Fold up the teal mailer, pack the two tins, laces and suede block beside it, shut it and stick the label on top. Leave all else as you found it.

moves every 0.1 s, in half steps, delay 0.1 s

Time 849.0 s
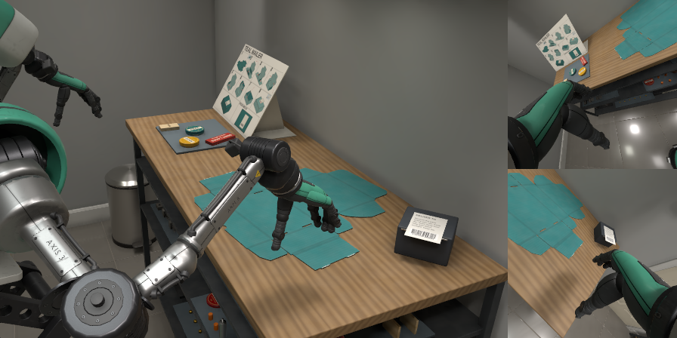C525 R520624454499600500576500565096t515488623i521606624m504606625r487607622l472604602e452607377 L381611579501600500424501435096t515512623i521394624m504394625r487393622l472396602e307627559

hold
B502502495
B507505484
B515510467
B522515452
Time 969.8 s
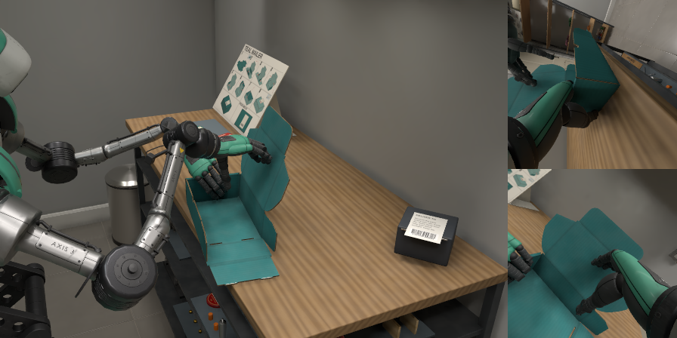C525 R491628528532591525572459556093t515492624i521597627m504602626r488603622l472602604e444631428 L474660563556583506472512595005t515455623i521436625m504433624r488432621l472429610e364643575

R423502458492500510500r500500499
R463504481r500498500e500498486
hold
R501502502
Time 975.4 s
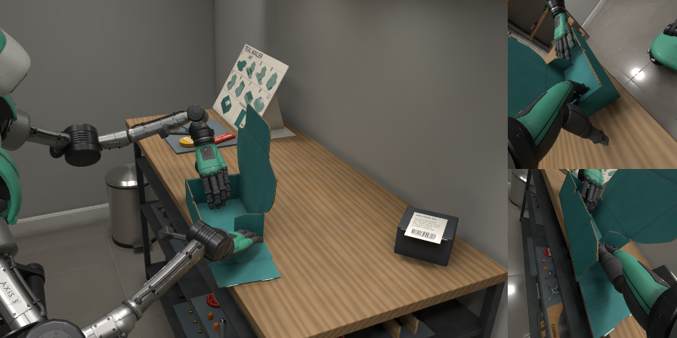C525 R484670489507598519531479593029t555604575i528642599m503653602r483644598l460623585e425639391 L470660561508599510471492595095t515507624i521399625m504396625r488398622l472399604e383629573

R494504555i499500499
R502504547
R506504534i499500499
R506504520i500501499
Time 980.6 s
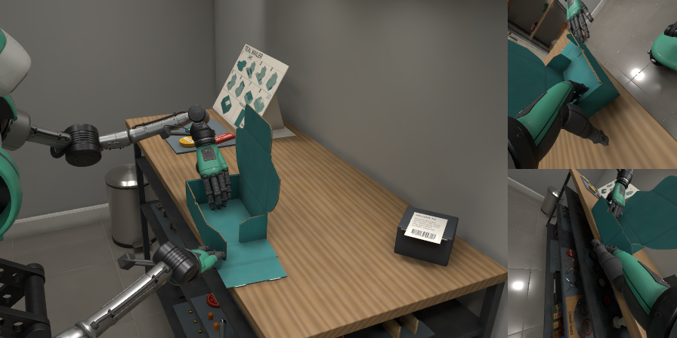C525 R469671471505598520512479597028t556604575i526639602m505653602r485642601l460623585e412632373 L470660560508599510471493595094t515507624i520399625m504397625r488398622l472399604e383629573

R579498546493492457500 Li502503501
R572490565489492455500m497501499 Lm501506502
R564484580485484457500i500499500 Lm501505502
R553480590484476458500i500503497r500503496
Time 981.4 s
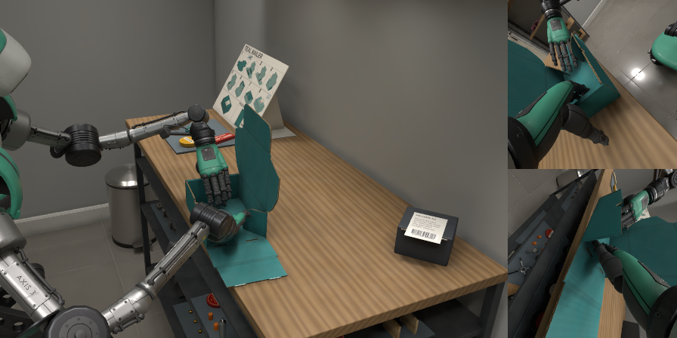C525 R493666500550585517476495597030t555604575i526642599m504654602r483642602l460623585e431640400 L470660560508599510471493595093t515507624i521401626m505398625r488398622l472399604e383629573

R489502519502486499500i500502497l500499501 Li502500500
R492502510500490500500t501501499i500499500 L498526504509500506500m500502502
Rt502500499i500499501r500503497l500501500
L498526504i501500500m500501502
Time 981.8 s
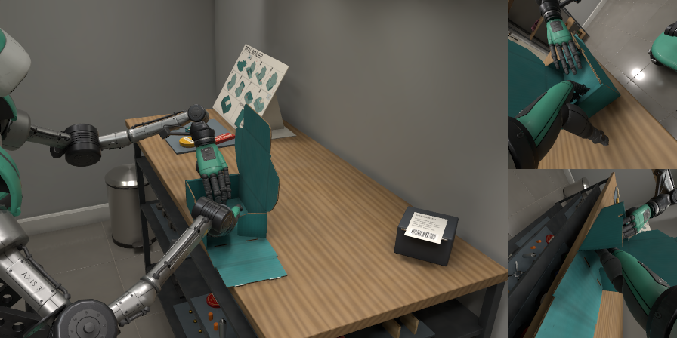C525 R490666504549585521467495594030t555604575i526643596m505654602r482643600l460622586e432640404 L470660560508599510471492595094t515507624i522400626m504397625r488398622l472399604e383629573

Rr500503497
Rt503499499r500502497 Li500499500
Rt502500499l500501499 Lm500500502
hold
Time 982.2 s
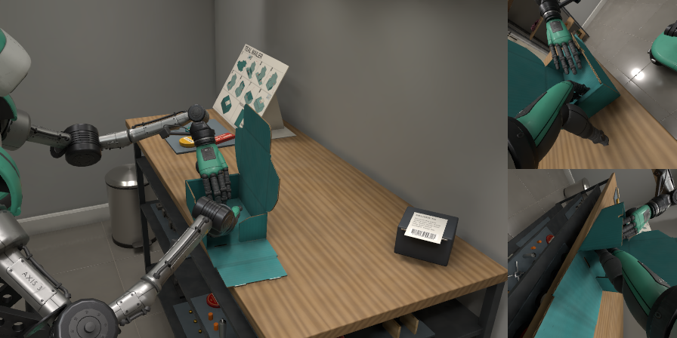C525 R490666504549585521467495594030t555604575i526644596m505654602r482645598l460623585e433640404 L470660560508599510471492595094t515507624i522400626m504397625r488398622l472399604e383629573

R501500502r500501498 L498526504
R503494501r500501498 Lm500499502
R509480492500508500500t503499498r500502497 Li499499500m500499501
R515464476501518502500r500502497
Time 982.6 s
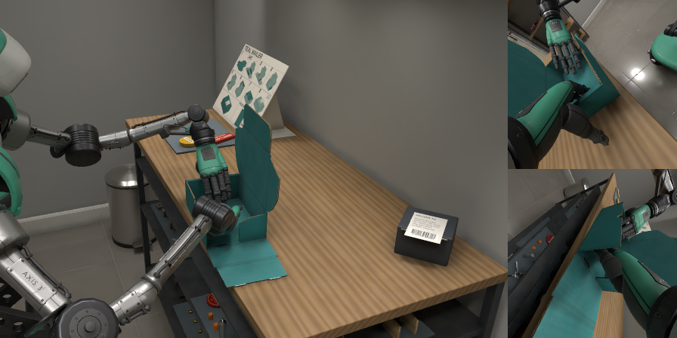C525 R490665504549585521467495594030t555604574i526644596m505654602r483643601l460624584e433640404 L470660560508599510471492595094t515507624i522399626m504397626r488398622l472399604e383629573

R509462438504528509500 Lm500499501
R495472402507532522500
R475492394512532533500t501500500 Lm500499502
R460510409518530541500 Li499500499
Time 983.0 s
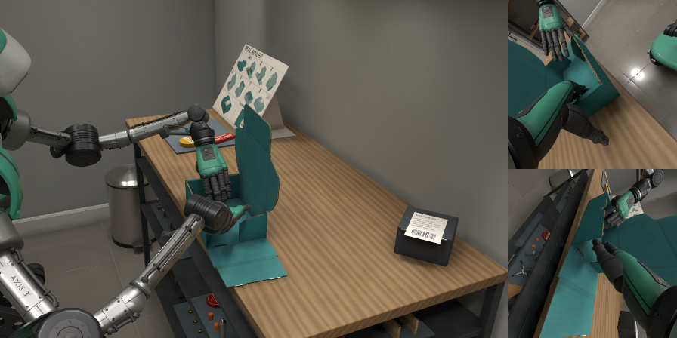C525 R490658489544589515487489599030t556604573i526644596m505654602r483642601l460624584e430637395 L470660560508599510471492595095t515507624i521399626m504396625r488398622l472399604e383629573

R449526424515522543500t498501501e442486428 Li499499499
R445532433509514542500t498500501 Li500499499
R469522446505506528500 Li500497498m501498501
R500506461502502513500 Li501496497m501497501
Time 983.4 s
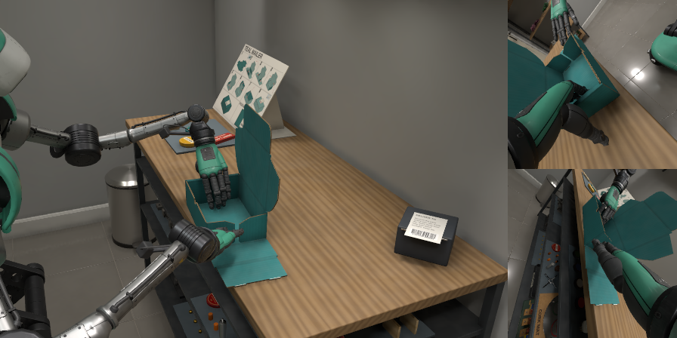C525 R478663472518596520507479598030t555604574i526644597m505654602r483642601l460624584e417632377 L470660560508599510471492595093t515507624i520402626m503397625r488398622l472399604e383629573

R513498479 Li501494496
R507500493 Li501493496
R504502499t500501500 Li500497499
Li500502502
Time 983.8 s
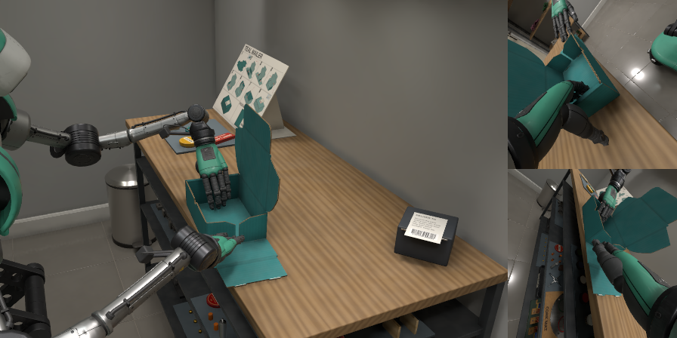C525 R479662469517597520507479598030t555604574i526644597m505654602r483642601l460624584e417631376 L470660560508599510471492595096t515507624i521395623m504396625r488398622l472399604e383629573

R502504499500502500500
R484514484507512503500e473478467
R467524469515526504500t501499500 Li500502501m501497501
R453528462518532505500e407494452
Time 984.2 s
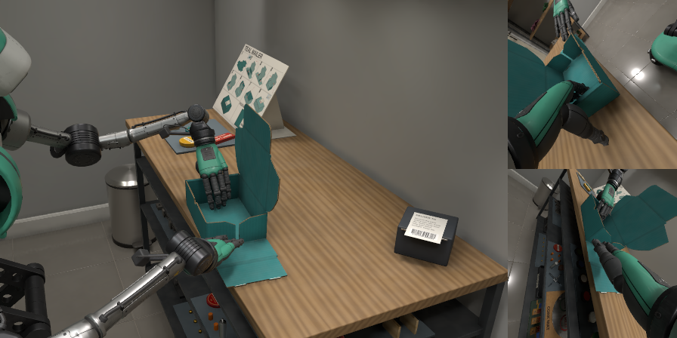C525 R477664467517596522513476596030t556604574i526644597m505654602r483642601l460624584e415630373 L470660560508599510471492595095t515507624i521398625m504396625r488398622l472399604e383629573

R445536458521536505500t500500501e368542480
R438552448524544508500e330560501
R440572446524548508500
R455592463518542505500
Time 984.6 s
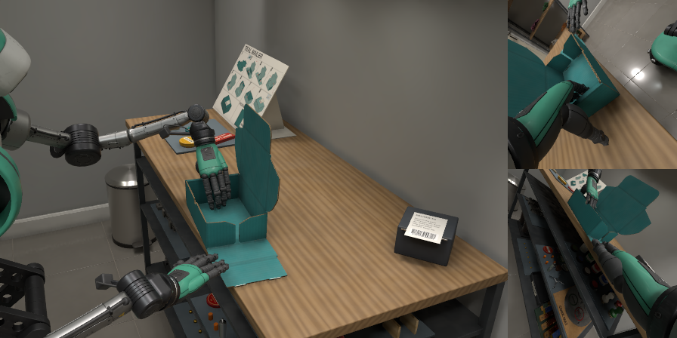C525 R466671458521592532540462583030t556604574i526644597m505654602r483642601l460624584e389635368 L470660560508599510471492595095t515507624i521398625m504396625r488398622l472399604e383629573

R474590483509528503500
R491554497 Lm501497502
R498518501498504501500
hold
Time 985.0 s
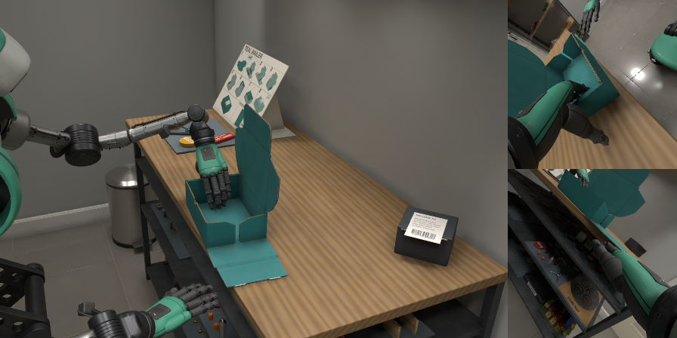C525 R461685454525590534554457572030t556604575i526644597m505654602r483642601l460624584e370639372 L470660560508599510471492595095t515507624i521399625m504396625r488398622l472399604e383629573

hold
hold
Lm501496501
hold
R503500501
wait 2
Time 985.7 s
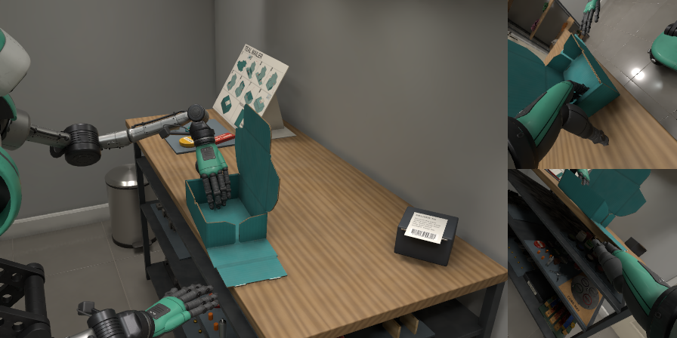C525 R461685454526591534555458572030t556604575i526644597m505654602r483642601l460624584e370640372 L470660560508599510471492595095t515507624i521399625m504396626r488398622l472399604e383629573

hold
R533500509 Lm500496500
R557498517
R549488513
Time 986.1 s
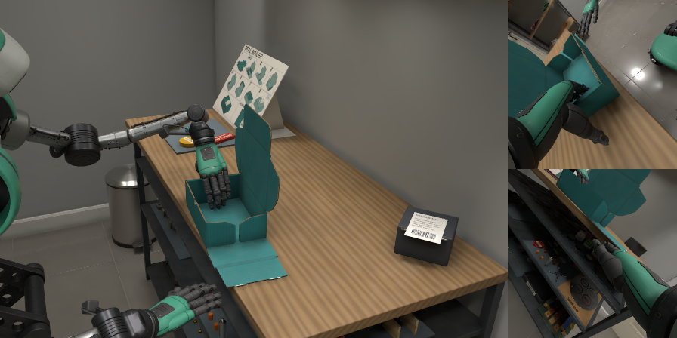C525 R464684456526591533554458572030t556604575i526644597m505654602r483642601l460624584e371641373 L470660560508599511471492595095t515507624i521399625m504395625r488398622l472399604e383629573

R522478504500498500500 Lm501496501
R515464497500490500500r499503496
R523458494500480500500r498504495
R542450498501466502500m499501499r496505494e578472479
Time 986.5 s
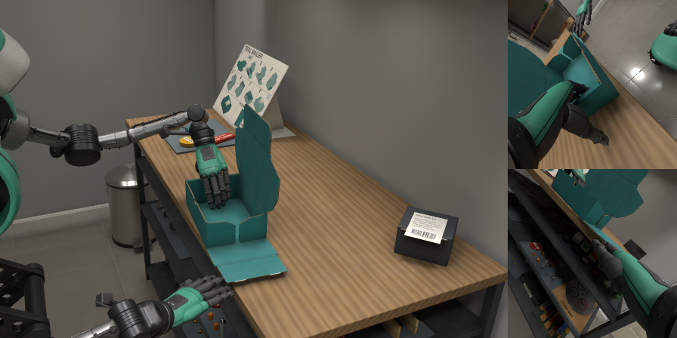C525 R469679456524591534551458575030t556604575i526644597m505653603r485639604l460624584e379641372 L470660560508599511471492595095t515507624i521399625m504395625r488398622l472399604e383629573

R557446502501456502500r497505493
R567442510501450502500m498501498r499504495
R568442519500448500500
R567444527500446500500m500500499
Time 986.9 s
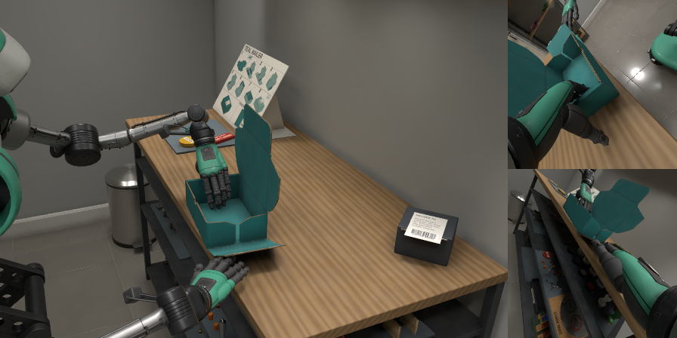C525 R480668457511591540525458587029t556604575i527642598m504653602r482643600l460624584e398637371 L470660560508599511471492595095t515507624i521399625m504395625r488398622l472399604e383629573

R565448536500448500500m501500500e621504575
R560452546501450502500m501500501e613512600
R552456559501450502500m500500501e608500610
R538460564500458500500m500502498
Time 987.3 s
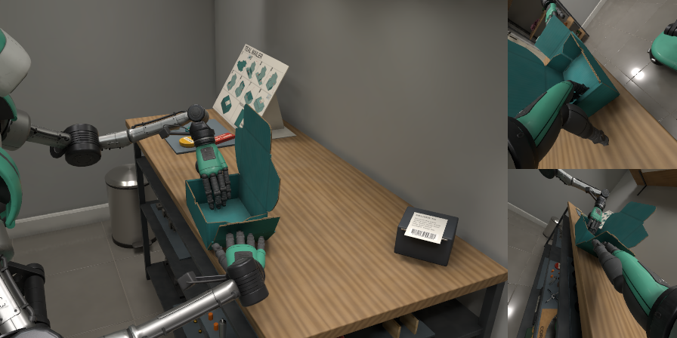C525 R491658465495591542491458590029t556604575i527644597m505652604r482643600l460624584e423637386 L470660560508599511471492595095t515507624i521399625m504395625r488398622l472399604e383629573

R522468565499472498500m500502498
R506478556499486498500 Li499500500
R496486548m499502497
R496494529m499500499 Lm501496502
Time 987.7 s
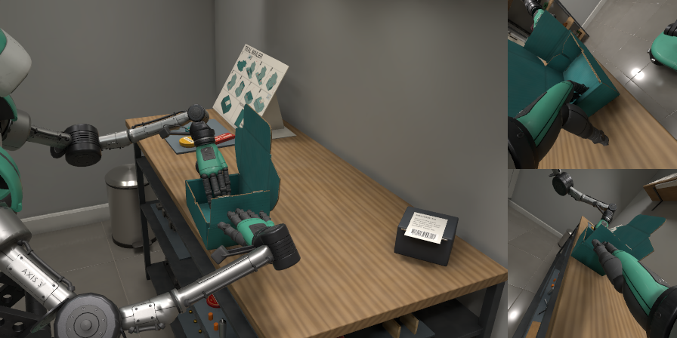C525 R494652477488591540474458587029t556604575i527644597m505653603r482643600l460624584e437634402 L470660560508599510471492595095t515507624i521399625m504395625r488398622l472399604e383629573

Rm499501498 Li500501500
R502502503m499502498
Rm499502498
Rm499500500r500503496 Li500499500
Rt506497501i500497503m500498501
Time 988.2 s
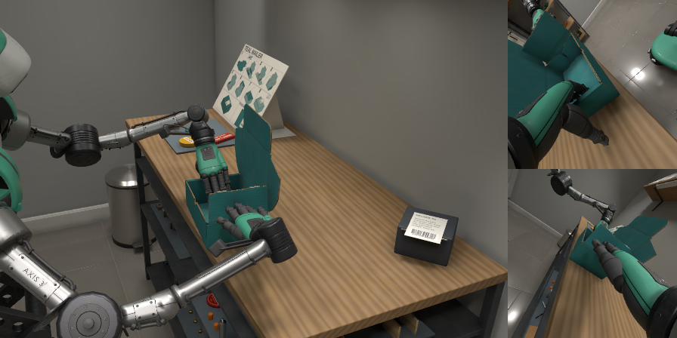C525 R493652480489591540474458587030t556604575i527644597m504654601r482643600l460624584e437635404 L470660560508599510471492595095t515507624i521400625m504395626r488398622l472399604e383629573

Rt521476515i498488513m500491509r501501498 Lm501496500
Rt519446533i496478520m500481515r502489510l502496505
Rt492419546i495470522m500468520r504479516l506490512
Rt448409536m500468514r504469517l510483516
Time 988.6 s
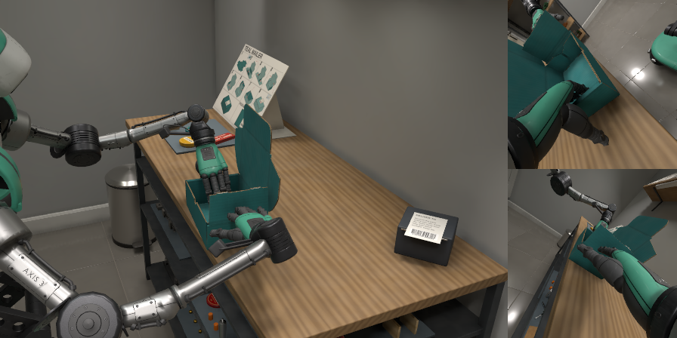C525 R493652480489591541475458587049t576570597i524628612m504640614r484635608l461622586e437635404 L470660560508599510471492595096t515507624i521398625m504395625r488398622l472399604e383629573

Rt443433517i498483508m500476508r503477509l508488511
Rt462461501m500483503r501486503 Li501501500
Rm500488502l503495504
Rt493495498m500491500r500499500
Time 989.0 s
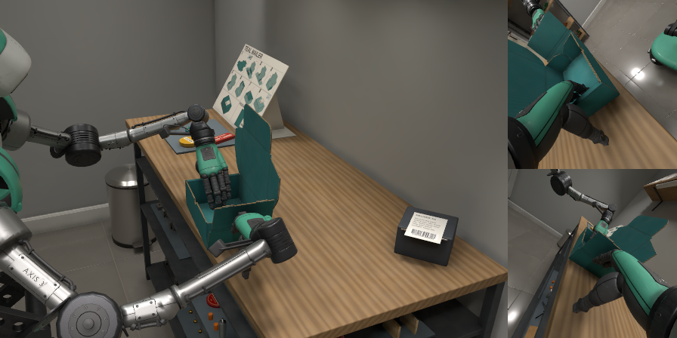C525 R493652480489591540475458587096t521491624i521603625m504607625r487607621l470606601e437635404 L470660560508599511471492595095t515507624i521399625m504395625r488398622l472399604e383629573

Lm501497501
hold
Rm500502500
Rm499503500
Rm499504500
Rm499504500
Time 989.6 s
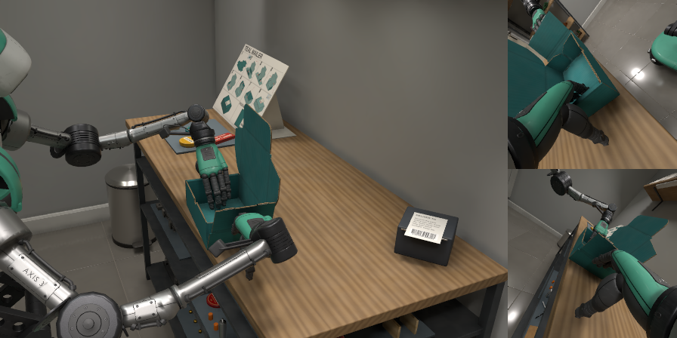C525 R493652480489591540475458587096t516488623i521602626m504601625r487607621l472604602e437635404 L470660560508599511471492595095t515507624i521399625m504395625r488398622l472399604e383629573

Rm500504500
Rm500504500
Rm500504500
hold
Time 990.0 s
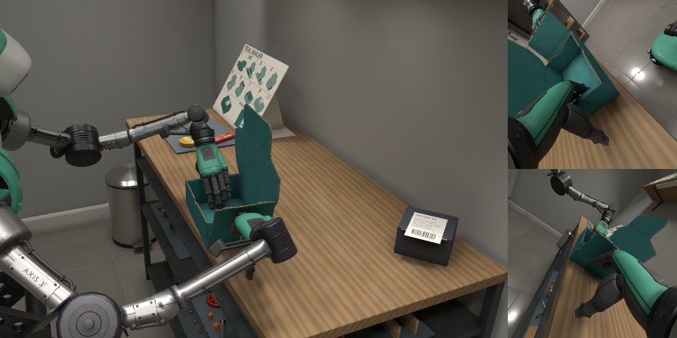C525 R493652480489591540475458587096t515488623i521602626m504605626r487607621l472604602e437635404 L470660560508599511471492595095t515507624i521399625m504395625r488398622l472399604e383629573

Li500500501
Rm501502499
hold
R504490509508500504500t500512502i500498500m500495499r500495500l500497502
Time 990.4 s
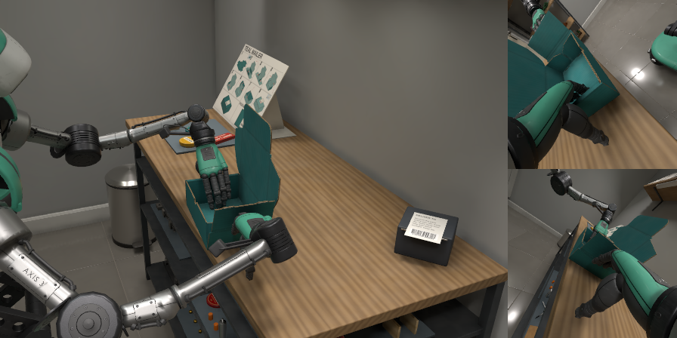C525 R493652480489591540475458587096t515488623i521602626m504607626r487607621l472604602e437635404 L470660560508599511471492595095t515507624i521399626m504395625r488398622l472399604e383629573

R503466527524500508500t500517502i500492500m500489500r500489500l500492504 Li499500500m501497502
R500454543534500511500t500517501i500492499m500488500r500488500l500492504
R494464552533500509500t500513500i500494499m500488500r500488500l500493504
R488480557527500508500t500512500i500493499m500488500r500488500l500495503
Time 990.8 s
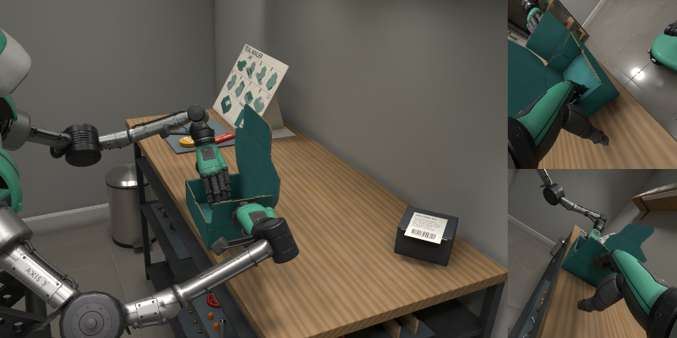C525 R493646485485584553477445580077t515503624i521593626m504596625r487597621l472598606e437636407 L470660560508599511471492595095t515507624i521399626m504395626r488398622l472399604e383629573

R484490559521500505500t500514500i500489500m500488500r500488500l500493503 Li501500500
R483500557512500504500t500515500i500489500m500488500r500488500l500489502
R486506555507500503500t500511500i500489500m500488500r500488500l500488501
R489512551500500500500t500508500i500488500m500488500r500488500l500488500 Lm500497501
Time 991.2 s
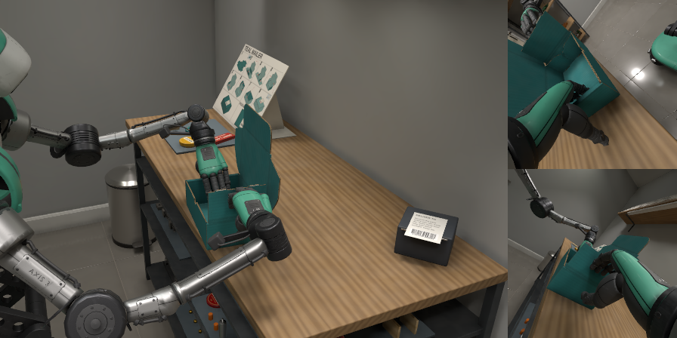C525 R489642498481574565480432571044t515521624i520580625m504580625r487580622l472586610e436641414 L470660560508599510471492595095t515507624i521399626m504396626r488398622l472399604e383629573

R490518546494500499500t500501500i500488500m500489500r500489500l500489500 Lm500497500
R491524540489500498500t500502500i500495500m500495500r500495500l500489500
R492526534485500496500i500494500m500497500r500497500l500495500 Lm501496500
R495524528479500495500t500509498i500495499m500498500l500496500
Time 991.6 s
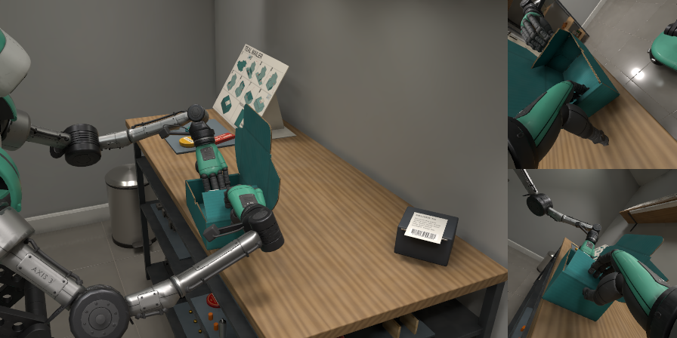C525 R487644506482575563479434572029t515525624i521570626m504568625r487569622l472573609e436641417 L470660560508599511471492595095t515507624i521399626m504396625r488398622l472399604e383629573

R497522524477500494500t501514496i500493498m500498500r500495500l500495500
R497524524474500493500t501509498i500498499m500500501e513482501
R495526525474500493500t500506499i500501500 Li500499499
R494528523471500493500
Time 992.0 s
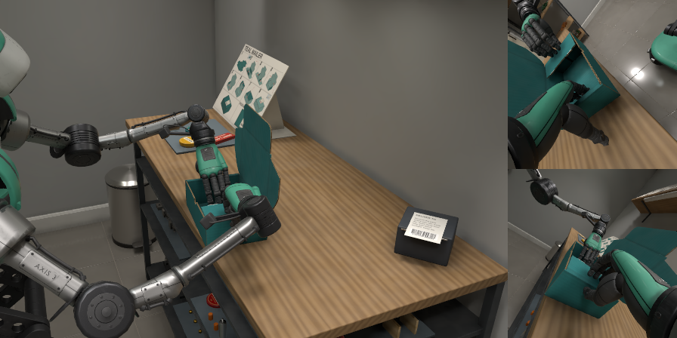C525 R486647508486586549476449583024t515527623i521564624m504566625r487564622l472567609e439637418 L470660560508599511471491595094t515507624i521400626m504397625r488398622l472399604e383629573

R498528518471500493500 Lm501494501
R499526510471500493500
R502530506472500495500
R504532502475500495500t502507499m500498499 Lm502500502
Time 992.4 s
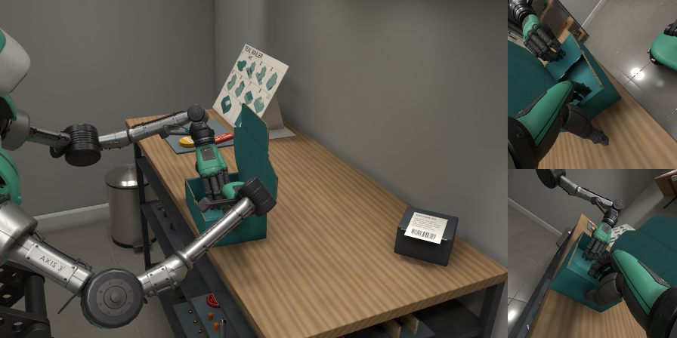C525 R485650510491594534474465590028t514525624i521566625m504568626r487565622l472566609e441635419 L470660560508599511471492595096t515507624i521398625m504391625r488398622l472399604e383629573

R504534499481500496500 Lm502503502
R505536497485500496500i500499500r500498499 Li500501501m501505502
R507536493489500491500t502508499i500497500m500498500l500499500 Lm501507502
R509532492492500488500i500496499 Lm500508502
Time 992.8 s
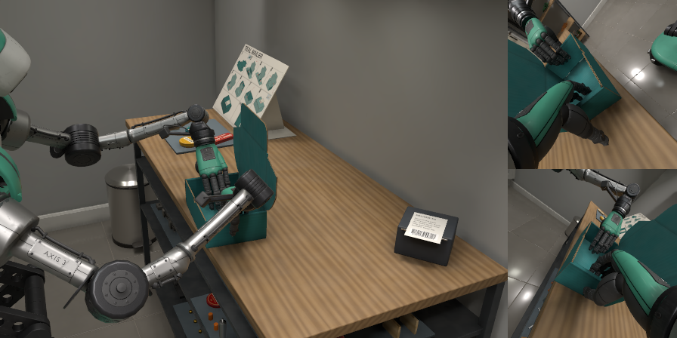C525 R486655510495598521472478594024t515527624i521567625m504567625r487565622l472566609e443633421 L470660560508599510471492595096t515507624i521398625m505389624r488398622l472399604e383629573

R510528491495500486500t500508498i500495499m500497499l501498500 Lm500509502
R510528491495500486500t500508498m500496499r500499500 Lm500510502
R513528491495500486500 Lm501511502
R515526490496502491500t499505499i500495499 Lm501512503
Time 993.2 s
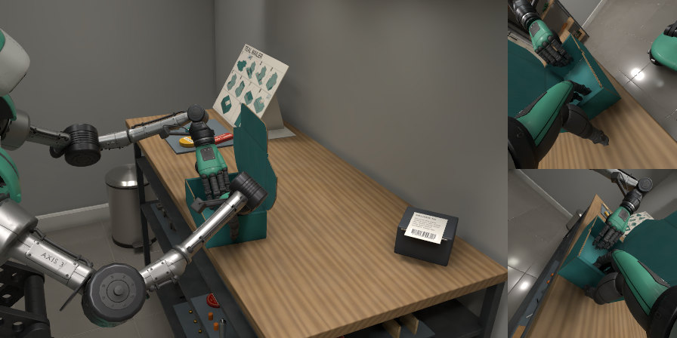C525 R486658509504598519469483594021t516531623i521567625m504567625r487566621l472565609e442634419 L470660560508599510471492595096t515507624i520399626m504389624r488398622l472399604e383629573

Rt499503499m500496499 Lm501513503
Rt498502500i500495499r501497499 Lm501514503
R513522491496502501500l499500500 Lm501514503
Rm500495499 Lm501515502
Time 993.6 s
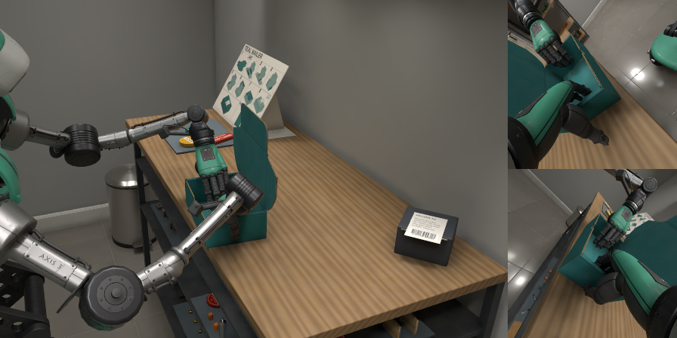C525 R487659509509598519468484594022t516531623i521569625m504568625r488567622l473565609e441634418 L470660560508599510471492595096t515507624i520400626m504391625r488398622l472399604e383629573

Rr500499500 Li502499499m501515502
R512518489498504497500t501511497i499487497m500492498r500496499l500499500 Lm501516502
R515518490504506488500t501516495i499484496m500490497r500495499l501498499 Li502498499m501515502
R519518489510506479500t501517494i499483495
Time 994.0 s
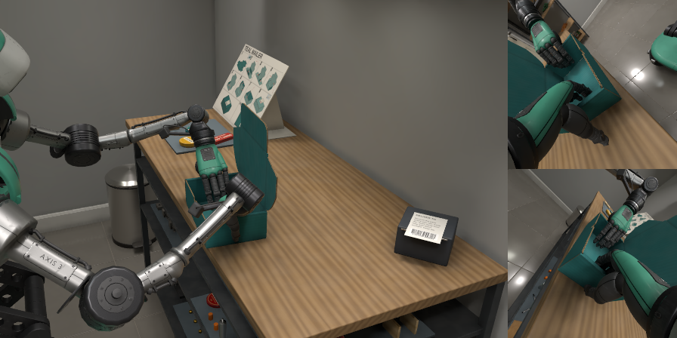C525 R487659509510598520468484594021t515532623i521569625m504568625r488567621l472565610e441634417 L470660560508599510471492596095t515507624i521400625m504395625r488398622l472399604e383629573

R522516490512508475500t502517494m500490497 Lm500512502
R523516492511508473500t502519493r500494498l500499500
R523516494511508473500i499484495m500489496 Li500501501m501507503
R521514495506508477500t503521492i499484495 Lm501505503
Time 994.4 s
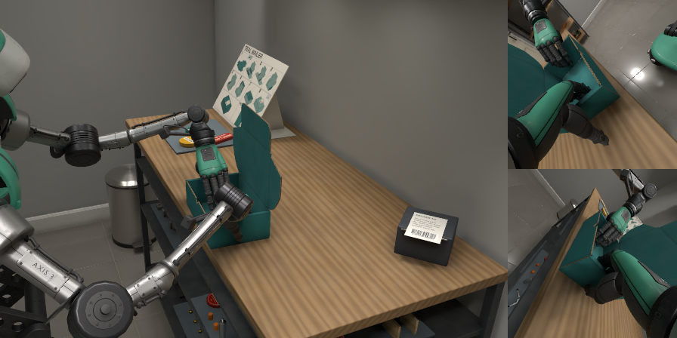C525 R489659509526592528469481593020t514532623i521567625m504567625r488567622l473565609e437638412 L470660560508599511471492595093t515507624i522397625m504401625r488398622l472399604e383629573

R517512496493506483500 Li500502501m501504503
R513510498481504489500t504523491i500483495m501489496r501494498l500498500 Lm502502503
R510508501473502492500 Li499502500m502501502
R507506500471502493500t504525490i499483495m501489496l500498500 Lm502501502
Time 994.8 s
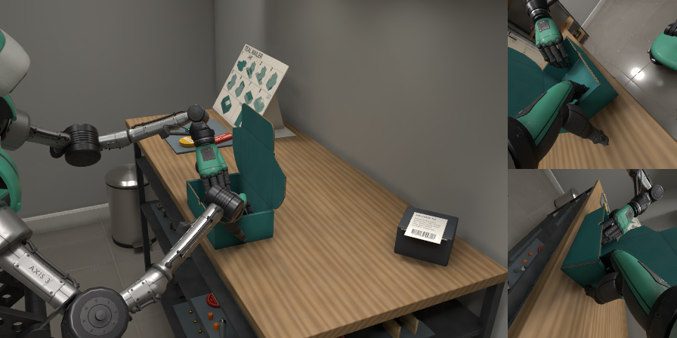C525 R491659509538589525468487594019t514532623i521565624m504566625r487566621l472564609e437638410 L470660560508599511471492595093t515507624i522399626m503401626r488398622l472399604e383629573

R506506498473502492500t503527489r500496499 Li499500500m502500502
R508506497478502493500t503528487i499483494r500497500
Rt503530486 Lm501499501
Lm501499501
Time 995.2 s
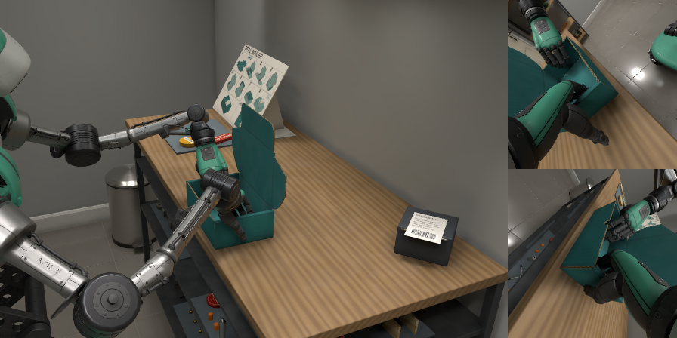C525 R491659510543590510468504595017t516531624i520564624m504563624r488562620l472562609e440635414 L470660560508599511471492595093t515507624i521399626m504399626r488398622l472399604e383629573

Rt503530486i500484495r500497500 Lm501498501
R506506498497502499500t503532485i499483494m500491497l500498500
Ri499483495m500491497r500496499 Lm501497501
Rt503531485i499485495m500492498r500495499 Lm501496501
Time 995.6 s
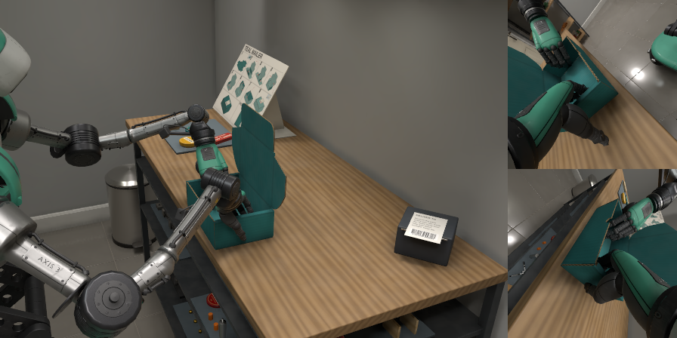C525 R492660509544590508469506595007t517537622i521558622m505559623r488560621l472562609e440634414 L470660560508599511471492595093t515507624i521399626m504399625r488398622l472399604e383629573

R502504503507500503500t503531484i500484494m500491497l500498500 Lm501495501
R503506501519500507500t504533483i500483493m500490497r501495499
R503508498531500510500t504534481r501494498l500498500 Lm501494501
R503510498535500513500t504536480i498483492m501490495l501497499 Li500500499
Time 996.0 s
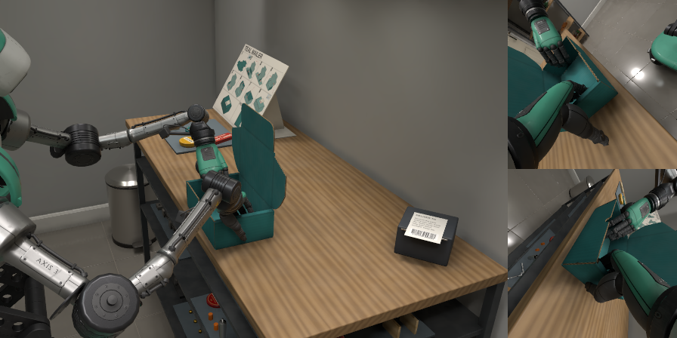C525 R492660508542590513469501595004t516538622i521556623m504557623r488559621l472559609e439635412 L470660560508599511471492595094t515507624i521399626m504398625r488398622l472399604e383629573

R503512498531500510500 Lm500494501
R504512499523502509500t506537479r500492497 Lm500493501
R505510504506502501500t508538478i503483492
R504506507485502496500t509539477r501490496 Li500500501m501493501
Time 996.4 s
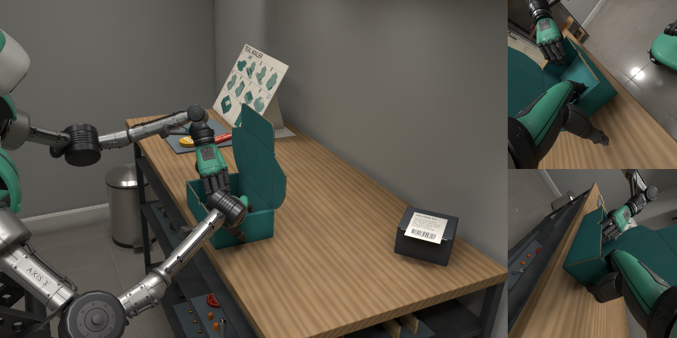C525 R491660508536588531469479593004t513538622i517555623m505557624r487560622l471564610e435639408 L470660560508599511471492595094t515507624i521399625m504398625r488398622l472399604e383629573

R504504509470502491500 Lm501492501
R504502509464502490500
R504502509466502489500
R504500509469502490500i503481491m500490495r501493497 Lm501491500
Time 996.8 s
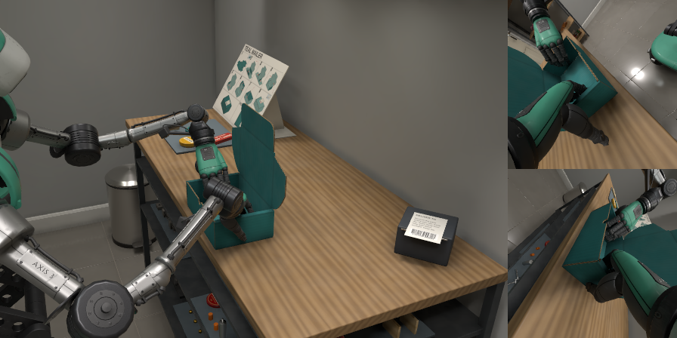C525 R492660508541590516468498595004t514538622i517555623m505557623r488558621l472559609e439636412 L470660561508599511471492595094t515507624i521399626m504397626r488398622l472399604e383629573

R503500508476502492500
hold
Rt506540475m500491496r500496499
hold
